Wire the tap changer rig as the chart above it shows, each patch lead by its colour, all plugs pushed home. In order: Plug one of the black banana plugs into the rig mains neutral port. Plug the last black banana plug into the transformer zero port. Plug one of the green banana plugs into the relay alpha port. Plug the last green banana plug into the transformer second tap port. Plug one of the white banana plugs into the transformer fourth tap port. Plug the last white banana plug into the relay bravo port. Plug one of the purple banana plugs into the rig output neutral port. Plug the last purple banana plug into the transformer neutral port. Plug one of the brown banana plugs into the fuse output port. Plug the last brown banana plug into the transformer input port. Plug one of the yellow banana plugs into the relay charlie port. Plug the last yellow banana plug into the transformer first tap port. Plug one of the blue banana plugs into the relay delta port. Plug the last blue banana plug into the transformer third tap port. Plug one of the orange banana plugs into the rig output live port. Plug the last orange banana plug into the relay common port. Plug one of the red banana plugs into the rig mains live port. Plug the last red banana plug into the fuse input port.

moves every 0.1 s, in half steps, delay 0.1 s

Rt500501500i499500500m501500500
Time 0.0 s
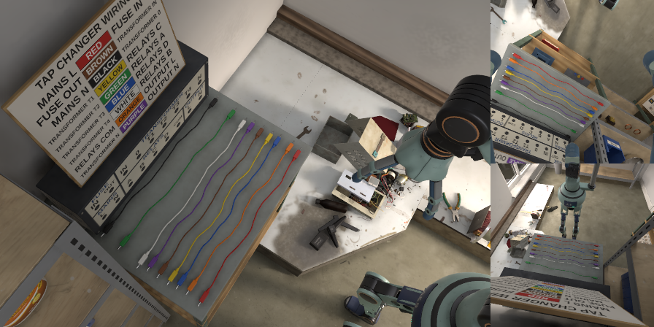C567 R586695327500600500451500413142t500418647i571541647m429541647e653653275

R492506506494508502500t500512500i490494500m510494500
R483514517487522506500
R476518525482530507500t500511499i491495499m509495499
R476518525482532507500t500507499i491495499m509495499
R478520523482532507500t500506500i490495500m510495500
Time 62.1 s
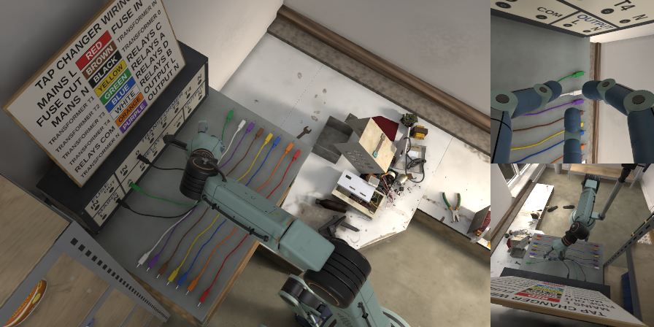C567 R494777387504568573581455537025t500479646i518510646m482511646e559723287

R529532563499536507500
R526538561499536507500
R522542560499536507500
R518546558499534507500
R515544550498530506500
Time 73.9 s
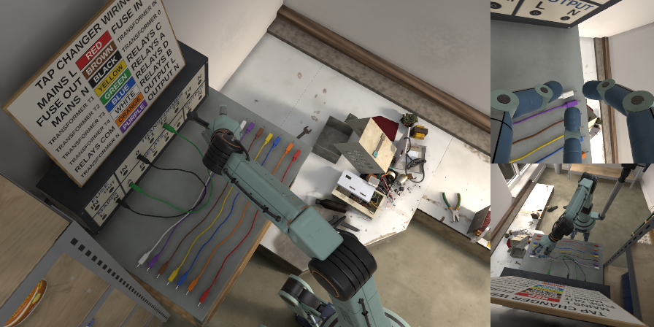C567 R505780398502571570589466531024t500480647i517511647m483510647e563722290

R525536517498536499500
R526542515498538499500
R523544516500536500500
R520546513500532500500
R517540511500524497500
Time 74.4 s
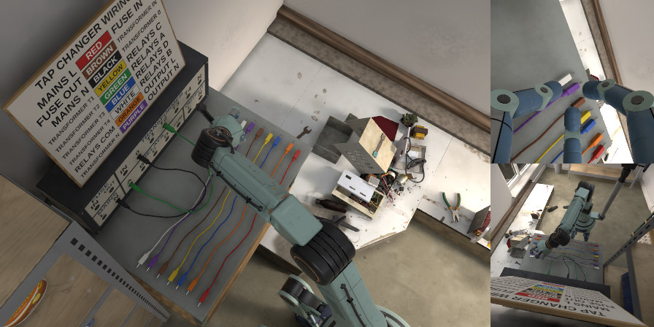C567 R512791402526572565594466500024t500480647i517511647m483510647e555729298

R508522506500514497500
R502506501
hold
hold
R511522519t500501500i498498499m502498499
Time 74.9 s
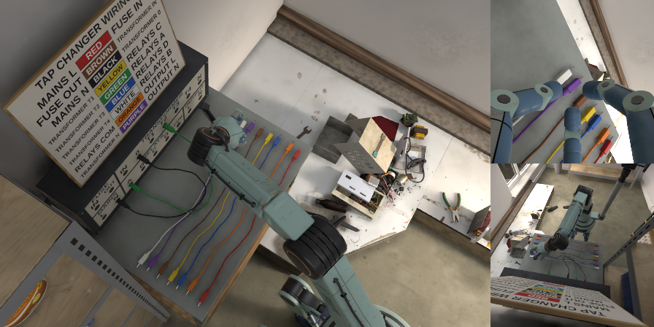C567 R514794403532572562593465492024t500480647i517511647m483510647e552733301

R523544536500502500500t500505498i493495497m507496497
R525552540t500503499i496497498m504498498
R519546530500502500500t500506498i492496497m507496497
R510536516t500500501i500500501m500500501
R502526507t500503499i496498499m504498499
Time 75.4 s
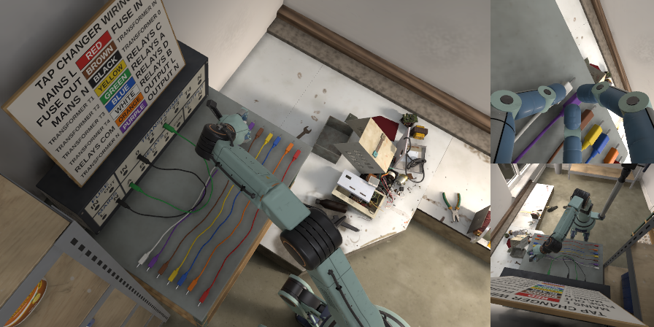C567 R519805411533572561593465491011t500485645i511506644m489507644e551737307

R502514501t500497501i505503502m496502502
R500504500
R495502503
R488504506t500499501
R487502507m498501502
